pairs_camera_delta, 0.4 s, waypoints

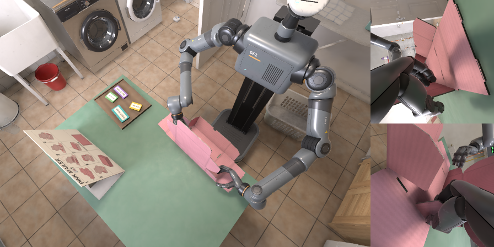R -31 80 1176, -31 68 66, 72 62 -30, 0, tips 16 38 123, 24 52 125, 6 52 124, -13 52 120. L 175 284 1043, -85 17 50, -7 90 -43, 46, tips 17 -15 124, 26 -78 124, 6 -78 124, -15 -79 121. Base. Camera 1124, -1 -42 -91

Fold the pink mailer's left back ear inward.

R: position x=-4 y=+4 z=+9 rotation rx=+0.9 ry=+0.6 rz=-0.2 thumb thumb_x=+4 thumb_y=+23 thumb_z=-10 index index_x=-1 index_y=-16 index_z=-7 middle middle_x=+0 middle_y=-5 middle_z=-2 ring ring_x=+0 ring_y=-1 ring_z=+0 | L: position x=-3 y=-40 z=+20 rotation rx=+2.8 ry=+1.3 rz=-2.0 grip=+1 thumb thumb_x=+0 thumb_y=+0 thumb_z=+0 index index_x=+0 index_y=+0 index_z=+0 middle middle_x=+0 middle_y=+0 middle_z=+0 ring ring_x=+0 ring_y=+0 ring_z=+0
